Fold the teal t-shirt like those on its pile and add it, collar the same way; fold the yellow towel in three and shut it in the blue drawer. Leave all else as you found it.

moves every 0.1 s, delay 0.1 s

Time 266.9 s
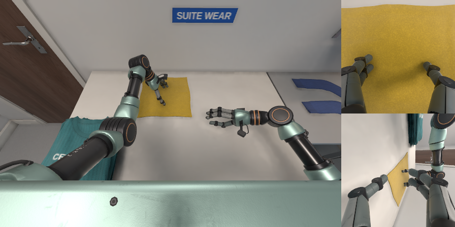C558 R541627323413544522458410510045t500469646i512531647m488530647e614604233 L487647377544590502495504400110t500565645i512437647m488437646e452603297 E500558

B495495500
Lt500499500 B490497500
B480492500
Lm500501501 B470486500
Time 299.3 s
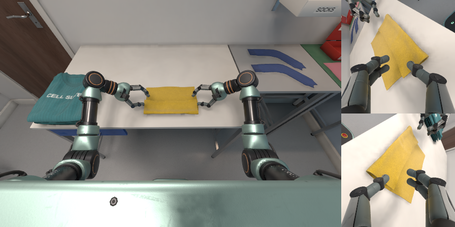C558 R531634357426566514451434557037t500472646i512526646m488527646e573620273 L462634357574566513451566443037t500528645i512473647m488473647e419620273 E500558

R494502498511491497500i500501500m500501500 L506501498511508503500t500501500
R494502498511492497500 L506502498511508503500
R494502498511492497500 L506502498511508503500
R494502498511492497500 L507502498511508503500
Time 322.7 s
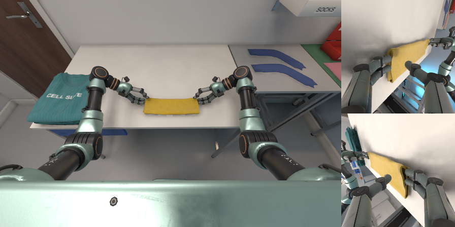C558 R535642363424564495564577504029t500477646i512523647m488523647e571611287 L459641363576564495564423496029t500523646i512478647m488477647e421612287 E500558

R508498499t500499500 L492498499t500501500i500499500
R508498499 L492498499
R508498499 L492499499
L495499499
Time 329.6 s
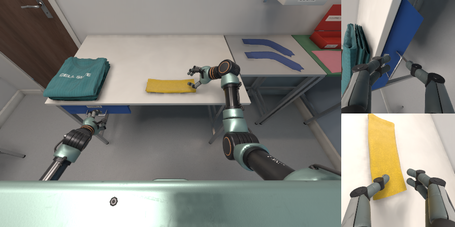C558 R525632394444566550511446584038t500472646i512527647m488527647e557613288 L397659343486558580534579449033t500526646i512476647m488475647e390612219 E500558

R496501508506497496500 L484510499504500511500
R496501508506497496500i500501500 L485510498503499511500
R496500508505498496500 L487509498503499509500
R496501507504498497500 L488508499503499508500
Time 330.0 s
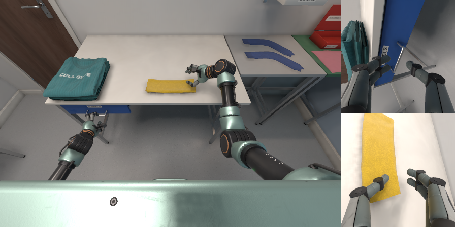C558 R523633398446566553505440580038t500472646i512527647m488527647e555612289 L391663343479552583523585452034t500526646i512475647m488475647e393614218 E500558

R497501506504498497500 L489508499502500507500
R498501504503499498500 L491506499502500506500
R499499502502499499500 L495502499501499504500
hold
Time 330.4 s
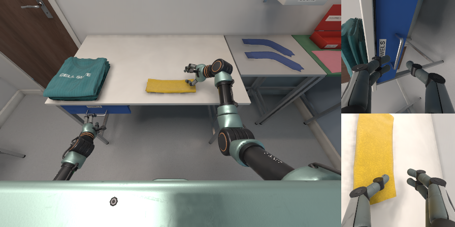C558 R522634400447565554501436577038t500472646i512528647m488527647e553611290 L386666343474547584515588455034t500526646i512475647m488475647e395615217 E500558

hold
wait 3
R502499499
L502498499
hold
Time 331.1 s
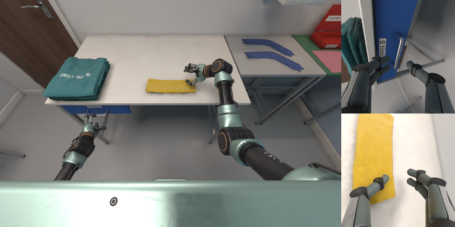C558 R522634401447565554500436577038t500472646i512528647m488527647e553611290 L386666343473547584514588455034t500526646i512475647m488475647e396616218 E500558

L501499499
hold
L500499500
L499500502
L498502505
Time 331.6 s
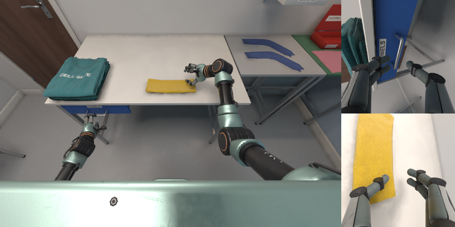C558 R522634401447565554500436577038t500472646i512528647m488527647e554611290 L387666343473547584515588455034t500526646i512475647m488475647e396616218 E500558

L497504508
L497505510
L496505511
L496506512t500499500
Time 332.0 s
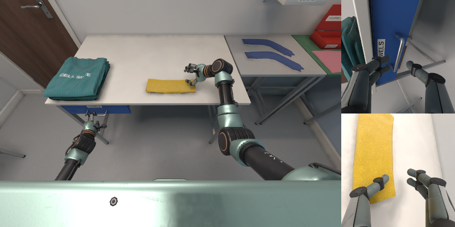C558 R522634401447565554500436577038t500472646i512528647m488527647e554611290 L385668347473547584514588455034t500526646i512475647m488475647e398618221 E500558

L496506512
L495506512
L496505511500501500500
L496505511i500501500m500501500
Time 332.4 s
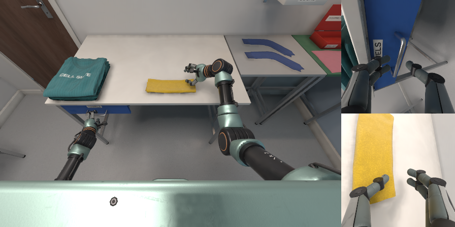C558 R522634401447565554500436577038t500472646i512528647m488527647e554611290 L383671353473547584514588455033t500525646i512475647m488475647e400620227 E500558

L497504509
L498503506
hold
hold
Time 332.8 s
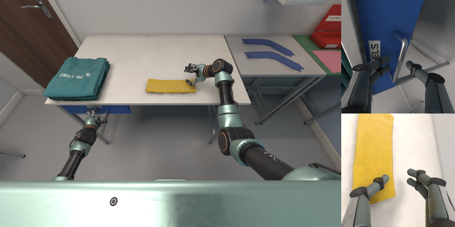C558 R522634400447565554500436577038t500472646i512528647m488527647e554611290 L382673356474547584514588455032t500525646i512476647m488476647e401621231 E500558

hold
Lt500496499i500503499m500502499
L500499500t500489497i500508498m500508498
Lt500495498i500504499m500503499
Lt500489497i500509498m500509498
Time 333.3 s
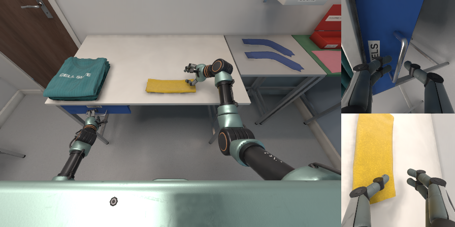C558 R522634400447565554500436577038t500472646i512528647m488527647e554611290 L382674357474547584514588455020t500518644i512481646m488481645e401621232 E500558

Lt500501502i500501501m500501501
Lt500498500i500502500m500502500
Lt500502502i500500501m500499501
Lt500498500i500502500m500502500
Lt500489496i500509497m500508497
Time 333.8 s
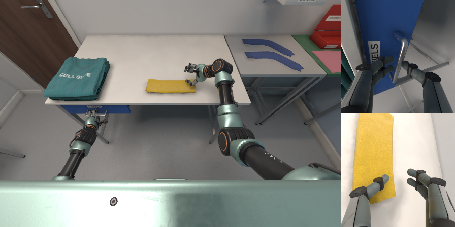C558 R522634400447565554500436577038t500472646i512528647m488527647e554611290 L382673357474547584514588455015t500516645i512484646m488483646e401621232 E500558

Lt500499500i500501500m500501500
Lt500493497i500506498m500505498
Lt500487494i500509497m500510497
Lt500479488i500516493m500516493
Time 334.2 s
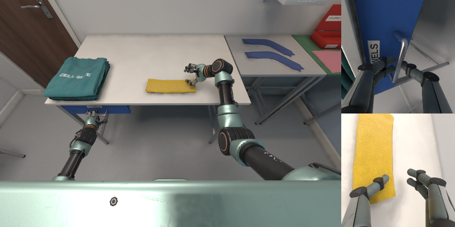C558 R522634400447565554500436577038t500472646i512528647m488527647e554611290 L382674357474547584514588455005t500511643i512491644m488487645e401621232 E500558

Lt500480490m500515494
Lt500480489i500511495m500517493
L501497498501500500500t500481490
Lt500481490i500510496
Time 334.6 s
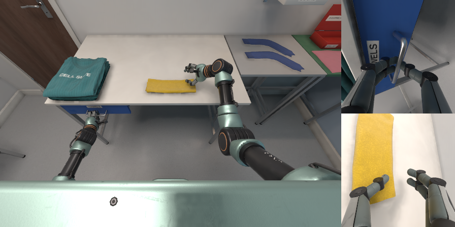C558 R522634400447565554500436577038t500472646i512528647m488527647e554611290 L382674357473547584514588455001t500509643i512494643m488488644e401621231 E500558

Lt500480490
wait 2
Lt500480489i500510495m500518493
hold
R501498498 Lt500481490i500508496
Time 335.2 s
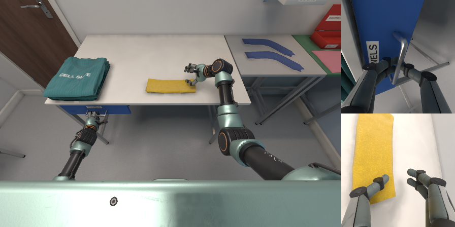C558 R522634400447565554500436577038t500472646i512528647m488527647e554611290 L382674356473547584514588455000t500507643i512498642m488491644e402621231 E500558

Lt500481490i500508497m500512495
hold
L501495497t500481489i500508496m500513494
L501495495t500480489i500509496
L501495492
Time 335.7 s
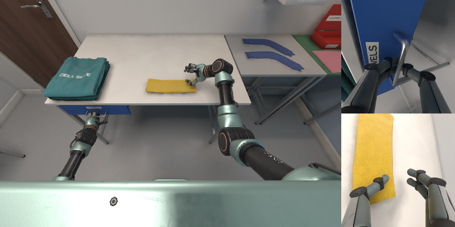C558 R522634400447565554500436577038t500472646i512528647m488527647e554611290 L382674356474547584514588456000t500506643i512500642m488495644e402621231 E500558

L501495491t500479488
L501495491i500509495m500514493
L501495492
L502495493
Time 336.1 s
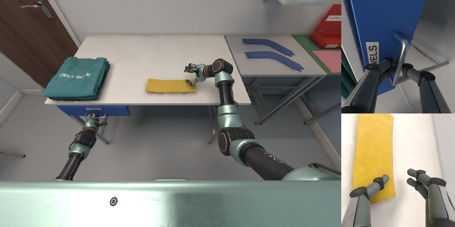C558 R522634400447565554500436577038t500472646i512528647m488527647e554611290 L382674353474547584514588456000t500506643i512501642m488495644e401621229 E500558

L502495492
L501495493
L501495495501499500500
hold
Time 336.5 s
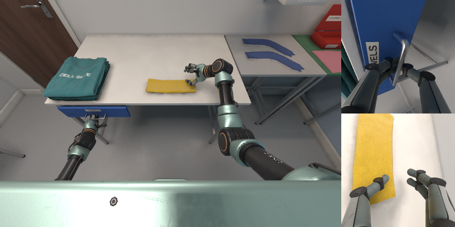C558 R522634400447565554500436577038t500472646i512528647m488527647e554611290 L382674351474546585514589456000t500506643i512501642m488496644e400620227 E500558

hold
hold
L502496496
L502496493
L501496489
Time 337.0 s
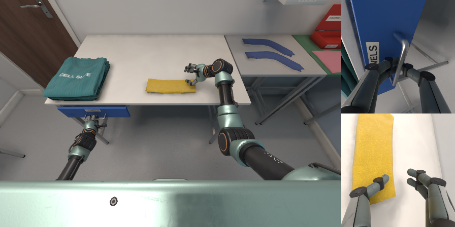C558 R522634400447565554500436577038t500472646i512528647m488527647e554611290 L382674351473546585514589456000t500506643i512501642m488496644e400620226 E500558

L501496487
L501497485
L501497483
L501497482
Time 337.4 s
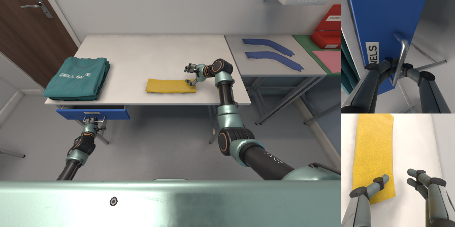C558 R522634400447565554500436577038t500472646i512528647m488527647e554611290 L382674346473546585514589456000t500506643i512501642m488496644e399619223 E500558

L501497481
L501497479
L501497478
L501497477
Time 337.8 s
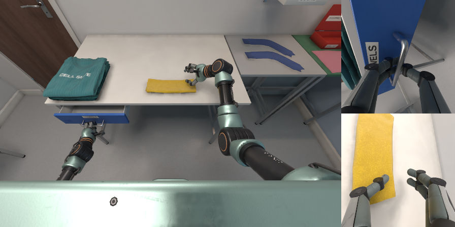C558 R522634400447565554500436577038t500472646i512528647m488527647e554611290 L382675338473546585514589456000t500505643i512501642m488496644e396615215 E500558

L501497477
L501497477
L501497477
L501497476
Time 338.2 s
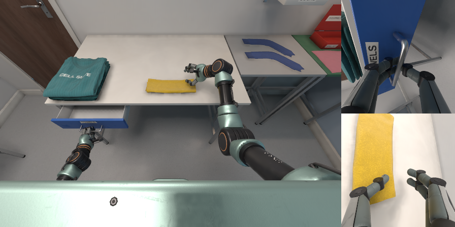C558 R522634400447565554500436577038t500472646i512528647m488527647e554611290 L382675329473546585514589456000t500505643i512501642m488496644e393610209 E500558

L501497476
L501497476
L501497477
L501497478
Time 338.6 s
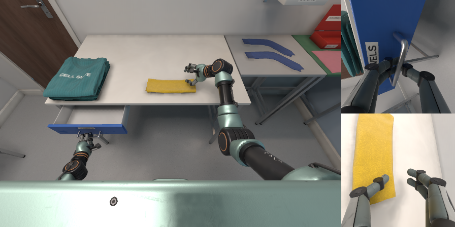C558 R522634400447565554500436577038t500472646i512528647m488527647e554611290 L382675321473546585514589456000t500505643i512501642m488496644e391606204 E500558

L501497480
L501497480
L501497482
L501497483
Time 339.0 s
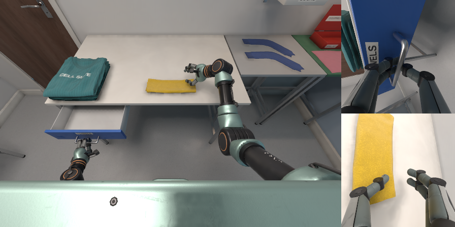C558 R522634400447565554500436577038t500472646i512528647m488527647e554611290 L382675313473546585514589456000t500505643i512501642m488496644e389601199 E500558

L501497484
L501497486
L501497488
L501497492
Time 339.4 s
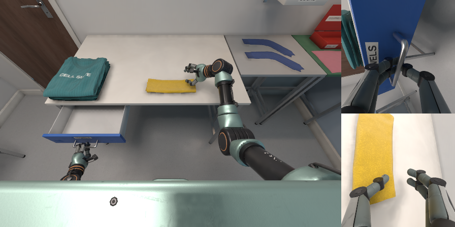C558 R522634400447565554500436577038t500472646i512528647m488527647e554611290 L382675308473546585514589456000t500505643i512501642m488496644e388598197 E500558

L501497495
hold
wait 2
L501497497
L501497494
